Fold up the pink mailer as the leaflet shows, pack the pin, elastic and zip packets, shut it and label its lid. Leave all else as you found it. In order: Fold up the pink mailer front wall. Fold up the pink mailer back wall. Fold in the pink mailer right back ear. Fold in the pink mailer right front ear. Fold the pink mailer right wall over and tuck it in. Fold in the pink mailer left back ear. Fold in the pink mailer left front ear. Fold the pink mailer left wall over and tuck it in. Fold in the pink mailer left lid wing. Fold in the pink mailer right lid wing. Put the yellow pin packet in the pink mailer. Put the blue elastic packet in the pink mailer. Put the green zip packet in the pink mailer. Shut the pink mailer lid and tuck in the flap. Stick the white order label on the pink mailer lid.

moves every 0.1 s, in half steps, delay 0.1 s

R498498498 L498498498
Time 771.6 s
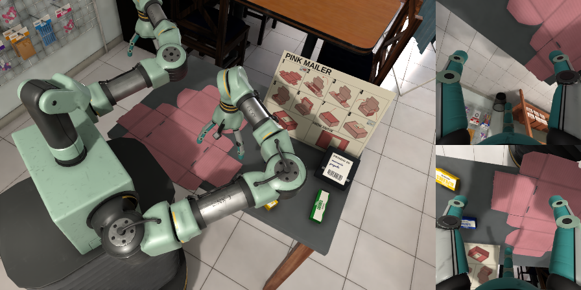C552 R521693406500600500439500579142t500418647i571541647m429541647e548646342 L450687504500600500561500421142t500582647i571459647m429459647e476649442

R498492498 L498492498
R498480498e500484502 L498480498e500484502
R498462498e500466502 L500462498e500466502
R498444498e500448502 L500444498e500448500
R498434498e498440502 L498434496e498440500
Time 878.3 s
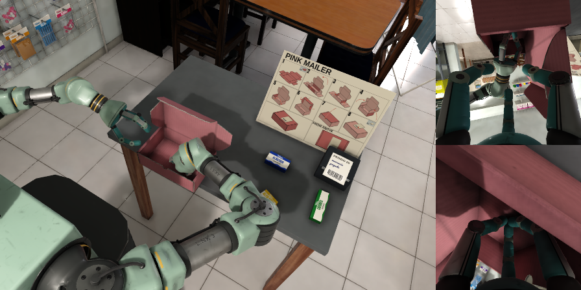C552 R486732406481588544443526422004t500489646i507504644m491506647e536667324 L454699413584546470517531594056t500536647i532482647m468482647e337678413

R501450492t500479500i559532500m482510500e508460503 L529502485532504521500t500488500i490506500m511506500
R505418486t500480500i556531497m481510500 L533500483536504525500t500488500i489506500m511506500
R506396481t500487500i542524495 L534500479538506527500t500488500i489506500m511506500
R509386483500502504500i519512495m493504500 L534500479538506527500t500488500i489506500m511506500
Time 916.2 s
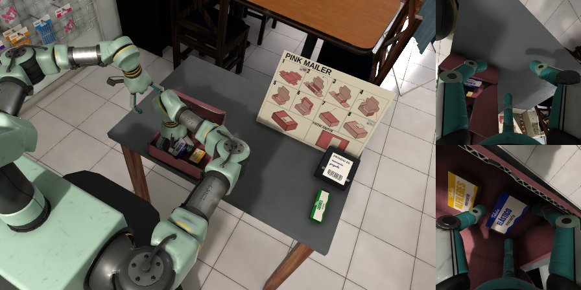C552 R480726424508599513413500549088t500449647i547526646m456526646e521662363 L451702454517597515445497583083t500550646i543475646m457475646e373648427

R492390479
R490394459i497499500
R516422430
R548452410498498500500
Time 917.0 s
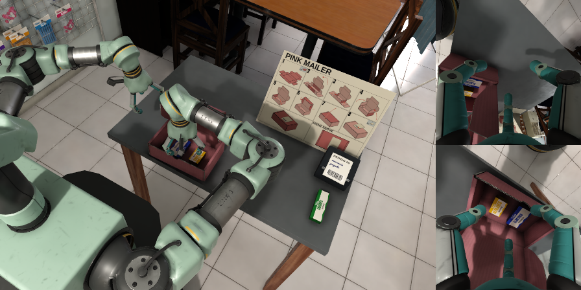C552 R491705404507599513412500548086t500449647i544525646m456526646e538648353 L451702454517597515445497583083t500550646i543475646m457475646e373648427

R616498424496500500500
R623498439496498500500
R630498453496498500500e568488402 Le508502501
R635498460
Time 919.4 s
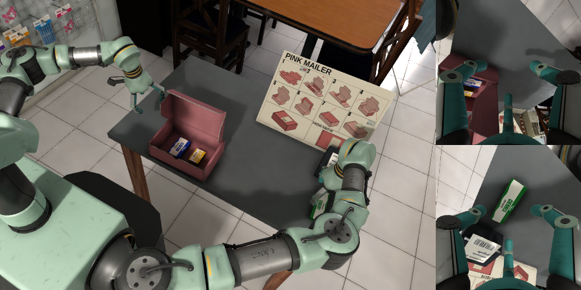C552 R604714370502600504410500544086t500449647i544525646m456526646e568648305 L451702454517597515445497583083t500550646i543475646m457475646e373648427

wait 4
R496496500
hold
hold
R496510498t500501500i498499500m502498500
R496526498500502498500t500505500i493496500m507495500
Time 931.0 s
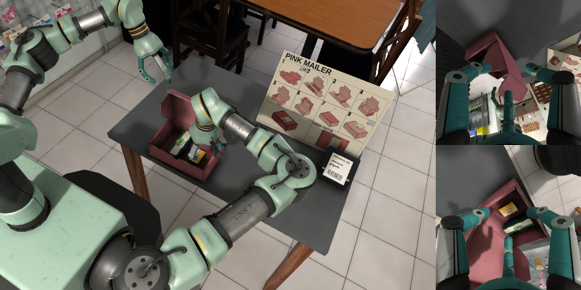C552 R507698397496598517400496498072t500455647i538522646m462522646e557642331 L471672453540590482548496588067t500541647i536479647m464479647e390634427

R594474428506454503500
R585472443506454503500
R575468461508454505500
R561462489511456507500
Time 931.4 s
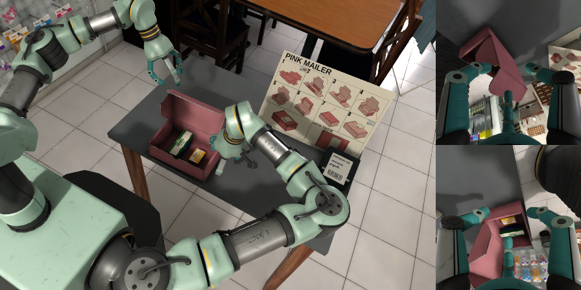C552 R521695387489598519403494475072t500455647i538522646m462522646e564641316 L475672451539591483550495587067t500541647i536479647m464479647e393633426

R549456512513456507500
R537454537515456509500
R531452554515456509500
R526450568517458511500
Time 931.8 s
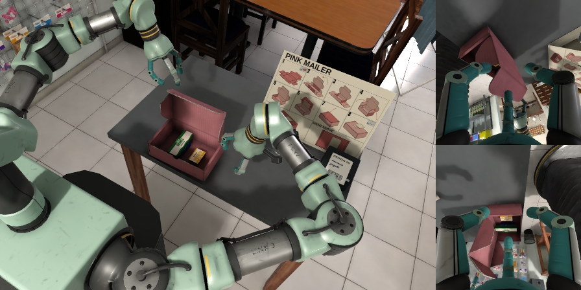C552 R531689388480596521413493450072t500455647i538522646m462522646e567639309 L475672451539590483550495587067t500541647i536479647m464479647e393633426

R524450574519458510500
R523450578521458510500
R519452581521458510500
R505454588521460506500
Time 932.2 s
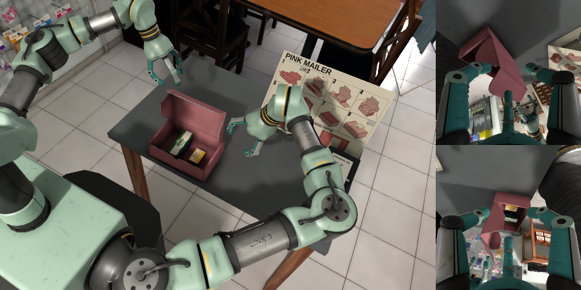C552 R535681400468592524429494430072t500455647i538522646m462522646e564637316 L475672452539590483550495587067t500541647i536479647m464479647e393633426

R488458593518462502500
R454466592514468495500
R427476585509476489500
R422484569505482486500
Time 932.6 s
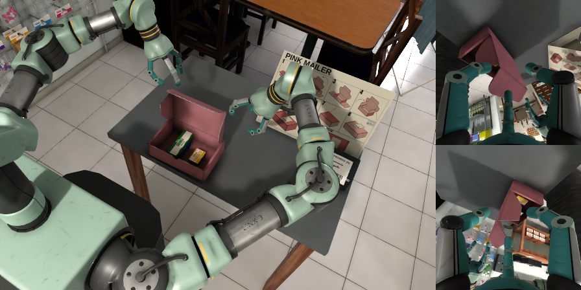C552 R533673417460588525448501415072t500455647i538522646m462522646e554633334 L476672452539590483550495587067t500541647i536479647m464479647e392633426

R432490550503488488500
R458492528501494492500
hold
hold
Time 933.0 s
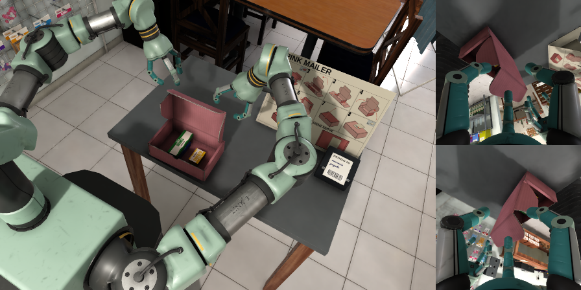C552 R523672426464590523454505411072t500455647i538522646m462522646e548630342 L475672452539590483550495587067t500541647i536479647m464479647e392633426

hold
hold
hold
hold
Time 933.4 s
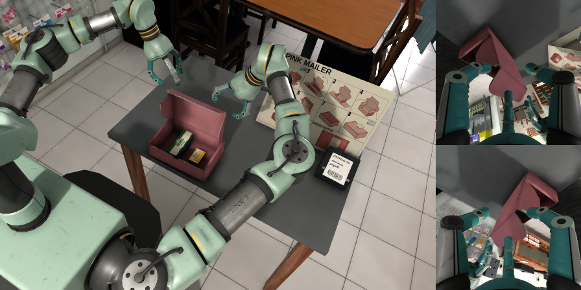C552 R523672426465591524454505411072t500455647i538522646m462522646e548630342 L475672452539590483550495587067t500541647i536479647m464479647e392633426

hold
L502498496
R500498496
hold
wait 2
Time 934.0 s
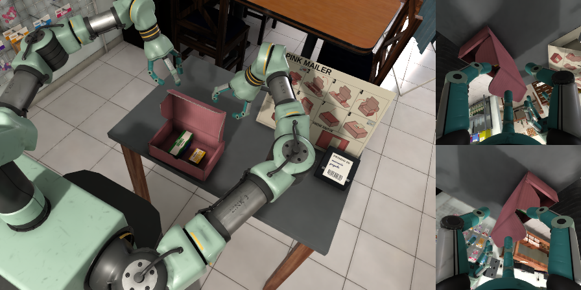C552 R523672426465591524454505411072t500455647i538522646m462522646e548630342 L476672452539590483550495587067t500541647i536479647m464479647e393633426

R493510487498498500500t500503499i498499500m502499500 L491508485500498500500
R488522477496494502500t500505499i495496499m506497499 L486520473498498502500
R481534463494494503500t500503500i498499500m502499500 L478530460496500502500
R476536456492494505500t500505499i494496499m506496499 L478536452492502505500
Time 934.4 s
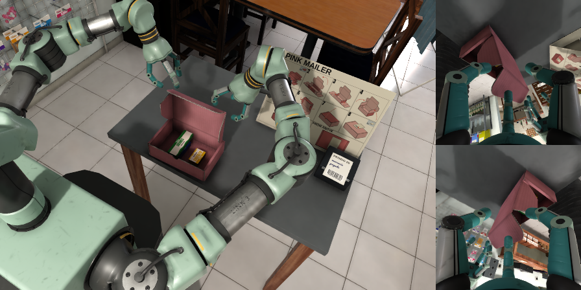C552 R522674424464591522456504410065t500459646i535520646m465520646e549631341 L474674449539591483549496587067t500541647i536479647m464479647e391634427

R470540454492494505500t500499501i501501501m499500501 L480540450492504505500
R466544459494494504500 L487544447492506505500
R461548469496494502500m497503501 L498548450494506503500
R456550478498494500500 L508550451496506500500
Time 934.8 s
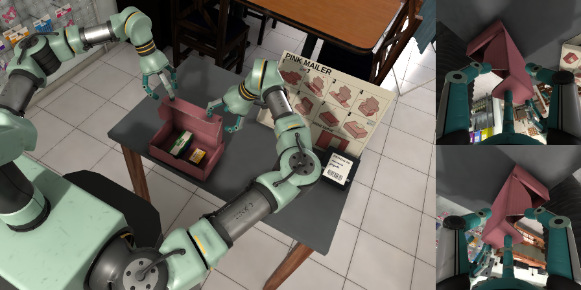C552 R516682416461590517459499409065t500458647i535520647m465520647e553637338 L471682440536591477552501586067t500541647i536479647m464479647e385640427

R454550482502494498500m498502500 L510548453502506498500
R456548478506494496500 L506548451508506497500
R463546471513494489500 L498546452518506494500
R469544465521494482500 L490546453526506494500
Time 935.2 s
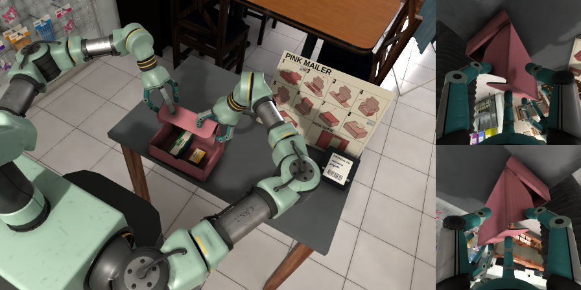C552 R509690414461591517462501408068t500458647i536521647m463522646e553641337 L473690433536591478554499584068t500541647i536479647m464479647e384645427

R475542464526492478500m501499500 L486542457534508493500i499500500m501501500
R479538466528490474500 L485540461540510493500
R483536469528488470500m502498500 L485536469542512496500
R487532471525486466500 L484534475542512500500m502502500
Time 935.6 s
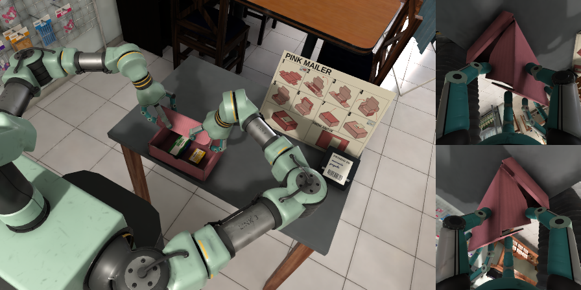C552 R506697409473592528468519407069t500458647i536521647m462522647e557645332 L470697427539592494558481579068t500542647i536479647m463478647e378649427

R494534472521486462500t500501499m503498500 L482534479543514504500
R500532472517488462500 L481532484543512506500i500501500m503502499
R502530476515490465500 L479530488539512507500m504502499
R504526478511492469500m503498500 L479526490533508507500
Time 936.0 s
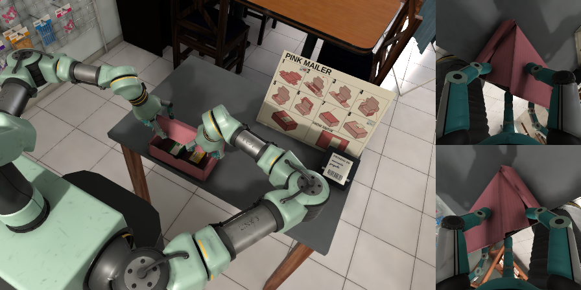C552 R505703404490592538481536409068t500457646i536521647m463521647e558645330 L468703424538592514564464568068t500542647i536479647m462479647e376650427

R503518484508494479500t500503500i496498500m504498500 L485518493521506506500t500499500m504502500
Rt500507499i492495498m508496498 L492508497m504502500
L498502498504500502500t500498500m504502500
Rt500507499i494497499m507495499
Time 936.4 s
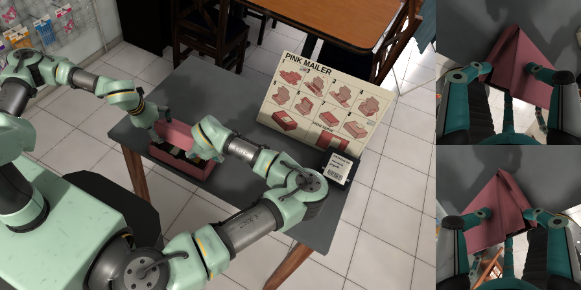C552 R506706402499590543489542410061t500458646i529517645m466521646e558644330 L465706424536591523567458561067t500542647i536479647m464479647e376649427

Rt500505499i499499500m503496500 Lt500498500
Rt500504500i502501501m500497500 Lt500498500
Rt500503500i504502501m499498500
R501504494500500496500t500502500i504502501m498499500 L496504496504500502500
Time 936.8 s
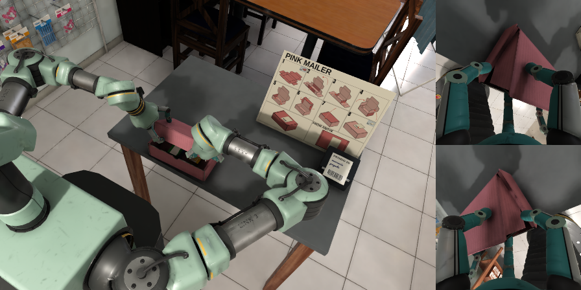C552 R506706402499590543489542410059t500458647i529517646m467520646e558644330 L465706424536590524567458561066t500542647i536479647m465480647e376649427

R501514490503500490500 L491512493510502503500
R499522488505498486500i502501500m499500500 L489520491514502505500
R497522488505498486500t500502500 L489520491514502505500
R497516490501498490500 L492516495510502505500m501502500
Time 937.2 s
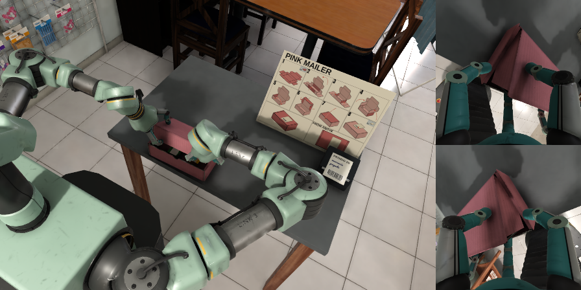C552 R506708401504590544492544411064t500458647i532518646m464520646e557644331 L464708423534590528568455558066t500542647i536480647m465479647e377649427

R497512494497498494500i501501500 L494512497
R500508496 L496506498500500504500m501502499
R500506498496498498500t500502500 L498504498498500504500m502502499
R500504496 L498502498496500504500t500497500
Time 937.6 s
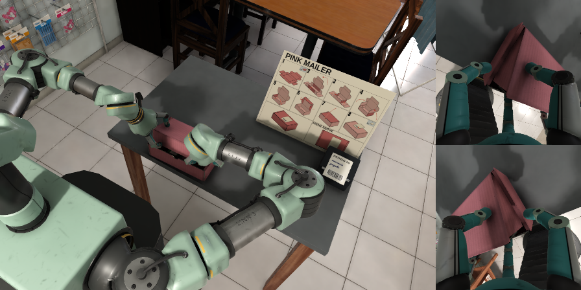C552 R506710400507589544495544411065t500458647i533519646m464521647e557645332 L463710423533589531570455556067t500542647i536479647m464479647e378650427

R500502496494500501500 L498502496496500504500t500497499
R500502496492500503500 L498502496494500504500
R498502496490498503500 L498502496492502505500m502503499
R500504496483498508500 L496502496485502509500
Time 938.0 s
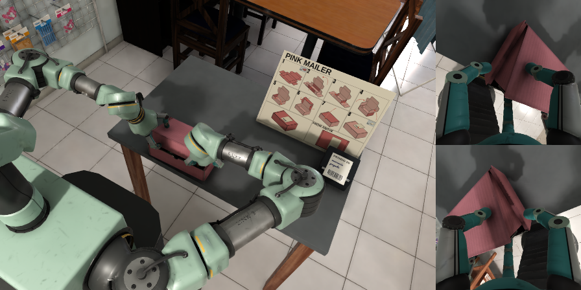C552 R506711400506591541495542409066t500458647i533519646m464521647e556645332 L463711422530591529571458556067t500542646i536480647m464478647e379650427

R500506496473498512500 L496504496475502514500
R500508496463498517500 L496506496465502519500
R500510496460498520500 L498508496460502522500m502503500
R500512498462498521500 L500512498462502519500t500498500m502503500
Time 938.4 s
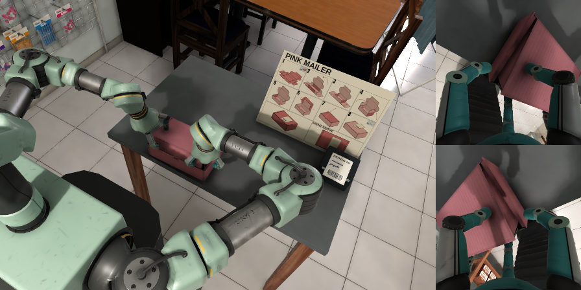C552 R506712399499596527494527404065t500458647i533519646m464521647e556644334 L462712421523596515575473560066t500541646i536480647m464479646e380649427

R500516498467498519500t500501500i502501501 L500514498467502515500
R500518500473498514500i501500500 L500518498475502512500
R500518500477498512500 L500518498479502510500
R498516500483498510500i501500500m501500500 L500514500485502509500t500500501
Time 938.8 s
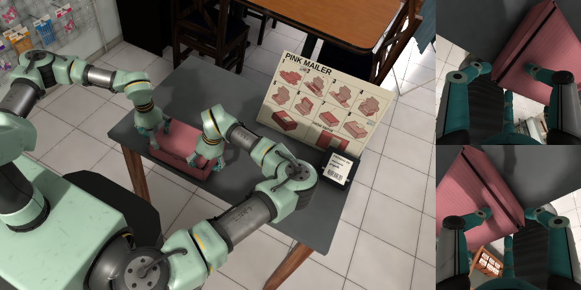C552 R506715398490599509494509401065t500459647i534520646m464520646e554645336 L462715421514599496577492563064t500540646i536480647m465481646e383650427

Ri502501500m500501500 L500508500t500501501m499499501
L500504498496500502500t500502501
Rt500499500 Lt500503500m499498500
Lm499499500
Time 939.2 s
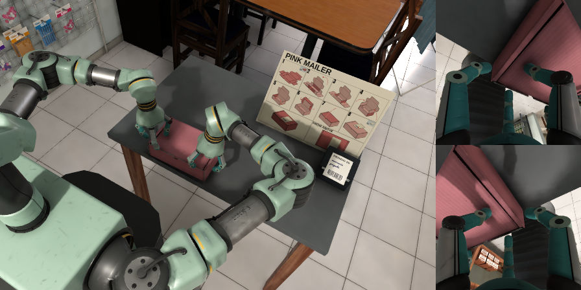C552 R506716398486599505494504400066t500459646i535520646m465521646e553646338 L462716421511599491578497563064t500539646i536480647m465480647e385651427

Lt500504501
R498502498t500504500i497498500m503498500 L498500498t500498501i496502500m504502500
R498484496t500511500i490494500m510494500 L496484498t500490501i489506500m511506500
R497464490498502500500i490494500m510494500 L490464499t500489501i489506500m511506500
R494444476506508496500t500511500i491495500m509495500 L467444511t500497499i496502499m504502499
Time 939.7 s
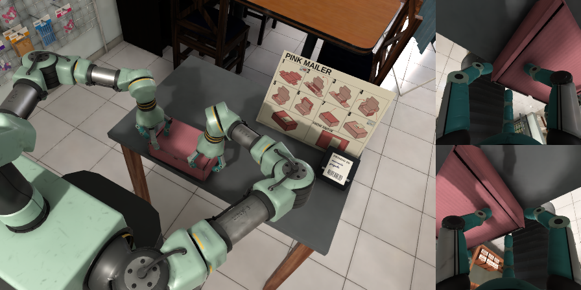C552 R506716398486599504494503400059t500462646i533518646m468519646e553646338 L462716421511599491578497563057t500537647i532482647m468482647e385651427

R489436461515518493500t500503500i495497499m505497499 L438434525t500488496i484509494m516509494
R483446445523526490500t500512496i484491493m516491493 L409440540t500497500i497502500m503502500
R481462437527532490500t500502499i497498499m503498499 L394454547t500493499i492504498m508504498
R481474441527532492500t500509497i489494496m511493496 L402468547t500502502i504498503m496497503
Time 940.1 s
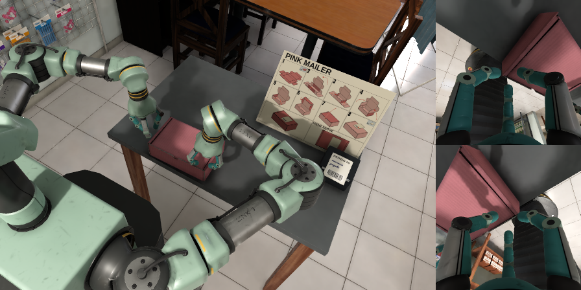C552 R505707393490599512486510402034t500473645i521512645m479512645e556641333 L453707425511599491578497563029t500524645i519489644m481489644e376644427

R482482449524528494500t500496503i506504504m493504504e516492473 L423478537t500502501
R487488467516518497500i506504503 L454486522i504498502m496498502
Li502499500m498499500
hold
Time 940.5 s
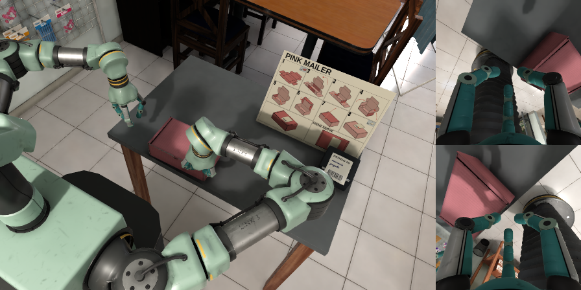C552 R502704385498596527471525408031t500475646i520511646m480512646e559640328 L439703432511599490578497563036t500526647i522487647m478487647e363642425

hold
L500498498
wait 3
R502498498
hold
hold
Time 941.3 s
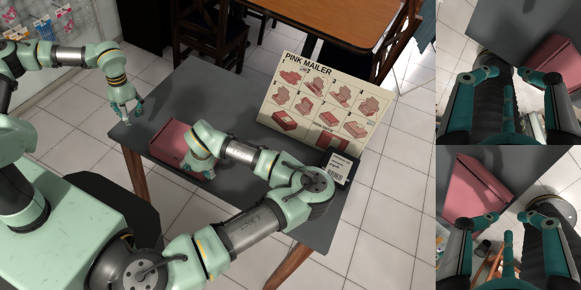C552 R502704385498596527470526408037t500473647i523513646m477514647e559639328 L439702432511599490578497563037t500527647i523487646m477486646e363642425

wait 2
R498500496
R496502494500496502500
R491504493499492506500
R487506491497486512500
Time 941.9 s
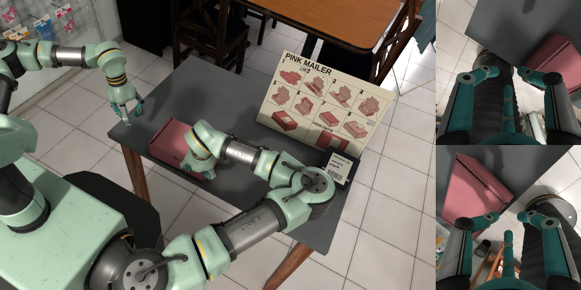C552 R501704384498596527470526408037t500473647i523513646m477514647e559639328 L439702432511599490578497563037t500527647i523487646m477486646e363642425

R481506490496480518500
R475508488496474524500e512522479 Le506502501
R469506489499470530500e514524475 Le508492501
R467502489501468536500e515528469
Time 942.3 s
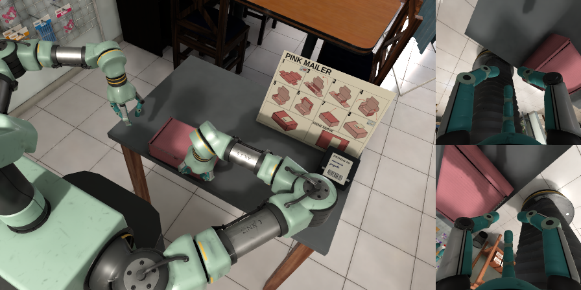C552 R498706383487596524478521405037t500473647i523513646m477514647e561643325 L439702432511599490578497563037t500527647i523487646m477486646e363642425

R465498491507468540500e517538462
R466488497514468545500e518540456
R468478505522470548500e518540452
R475468514529476552500e518540448
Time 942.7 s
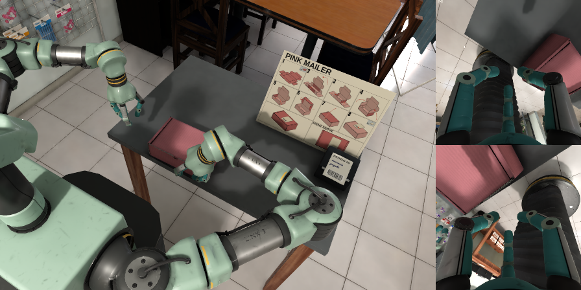C552 R492706382462590522492521402037t500473647i523513646m477514647e563648319 L439702432511599490578497563037t500527647i523487646m477486646e363640425

R488458525539484553500e517538442
R505452536546492550500e517542436
R528444546556502547500e514540433
R553442556560514539500e512542431
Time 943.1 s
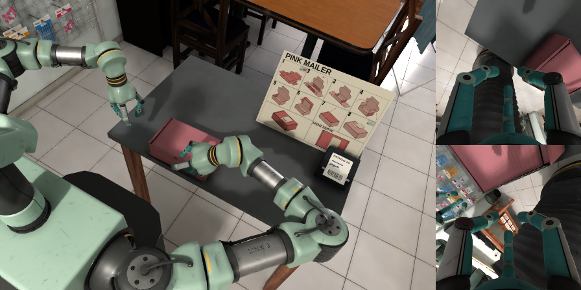C552 R489698387432565534493541409037t500473647i523513646m477514647e567655306 L439702432511599490578497563037t500527647i523487646m477486646e363640425

R582442561563526531500e510538429
R612448563564538521500e508534427
R642456560561550511500e506526427
R669468552556560499500e504522427
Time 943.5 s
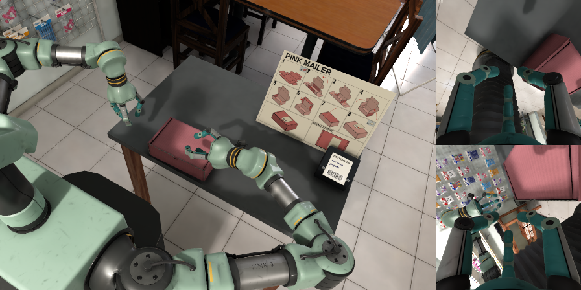C552 R500689397429539559475565428037t500473647i523513646m477514647e568659297 L439702432511599490578497563037t500527647i523487646m477486646e363640425

R690482536547566490500e502518428
R706498519536572479500e500516430
R715510500526574472500
R715522480515574467500e497508438
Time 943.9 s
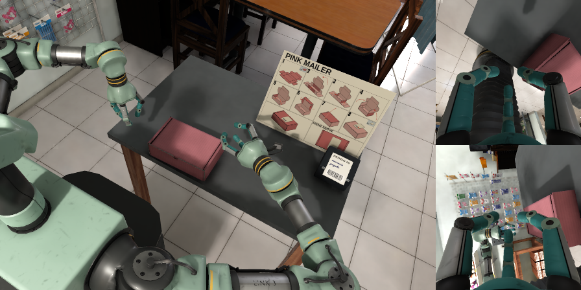C552 R531685405457519588458582462037t500473647i523513646m477514647e569662284 L439702432511599490578497563037t500527647i523487646m477486646e363640425

R711530458505572463500e495504444
R702538441493568462500e495498446
R685542428485562463500e496494452
R666544420479556466500e497492460
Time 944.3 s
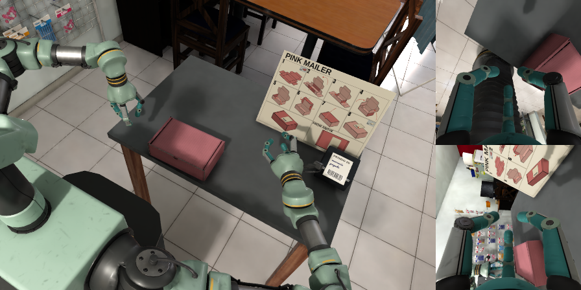C552 R569690400501518598465592483037t500473647i523513646m477514647e568663273 L439702432511599490578497563037t500527647i523487646m477486646e363640425

R643542415477550470500e495494464
R623538417476542474500e495494470
R600530423476534478500e496494474
R579526433478528482500e496498480
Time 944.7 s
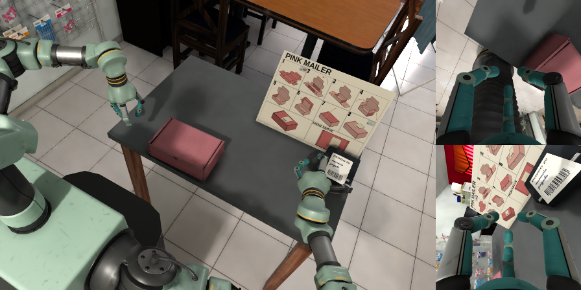C552 R596697386534527590477595480037t500473647i523513646m477514647e567661266 L439702432511599490578497563037t500527647i523487646m477486646e363640425

R558518445481522488500
R537512463487514491500
R520504478492508495500
hold
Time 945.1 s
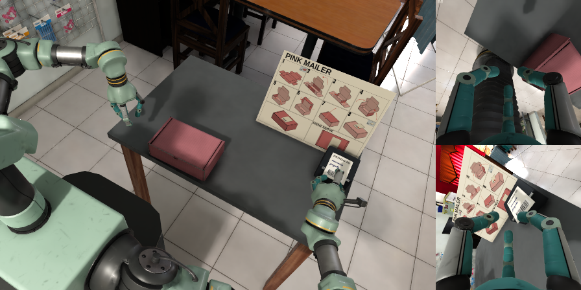C552 R609702376549534581482594472037t500473647i523513646m477514647e567660262 L439702432511599490578498563037t500527647i523487646m477486646e363640425

R500498496
hold
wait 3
R494494501
hold
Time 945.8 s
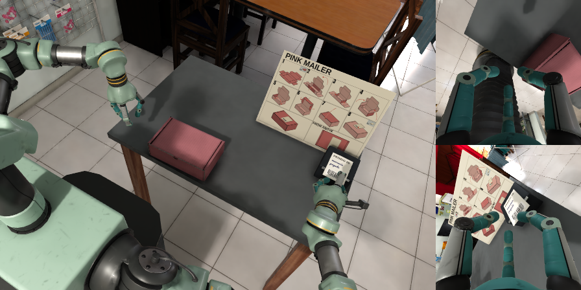C552 R610702375550534580482594471037t500473647i523513646m477514647e567660262 L439702432511599490578498563037t500527647i523487646m477486646e363640425

hold
hold
hold
R498512502506500497500
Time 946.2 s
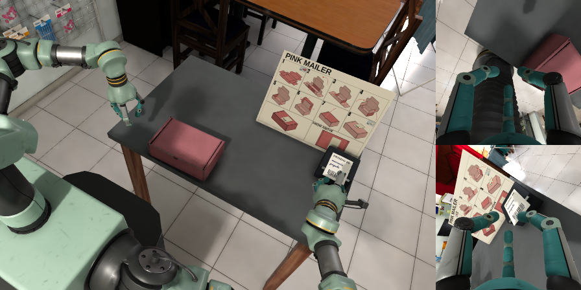C552 R609702375550534580482594471037t500473647i523513646m477514647e567660262 L439702432511599490578498563037t500527647i523487646m477486646e363640425

R501530506510498495500
R505554514515498491500
R512566519519498488500
R514566527519498488500
